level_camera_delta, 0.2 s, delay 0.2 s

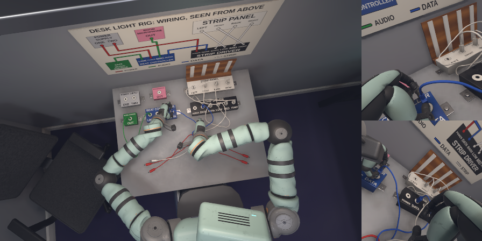R 65 1029 134, 0 100 1, 20 -1 98, 11, tips 15 23 91, 15 56 92, 5 37 62. L -61 1105 238, 43 89 13, 13 8 -99, 5, tips 15 -26 91, 16 -50 92, 5 -38 53. Base. Camera 1150, -2 99 17, 100 2 0

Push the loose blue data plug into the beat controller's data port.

R500500501500500500501t500500500i500500500m500500499 L502509500500500500495t503472481i505525479m500500500 B500500500
